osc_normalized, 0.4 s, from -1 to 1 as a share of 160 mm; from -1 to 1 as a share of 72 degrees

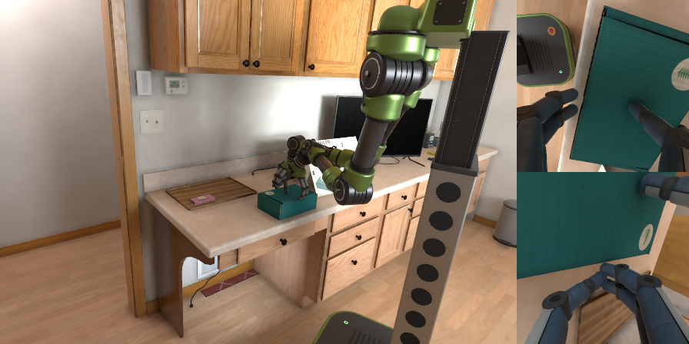R 599 -163 841, 22 63 -74, 1 76 65, 0, tips 0 -3 144, 12 5 146, -12 5 146. L 466 -90 858, 1 0 -100, 99 -16 1, 65, tips 0 43 145, 12 -40 146, -12 -40 147. Base. Camera -102 1164 1413, 49 -81 -32, -84 -54 5

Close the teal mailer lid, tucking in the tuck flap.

[-0.010, -0.072, 0.171, 0.000, 0.000, 0.000, 1.00, 0.000, 0.000, 0.000, 0.000, 0.000, 0.000, 0.000, 0.000, 0.000, -0.007, 0.001, 0.034, -0.003, -0.015, 0.000, -0.04, 0.000, 0.000, 0.000, 0.000, 0.000, 0.000, 0.000, 0.000, 0.000, 0.000, 0.000, 0.000]
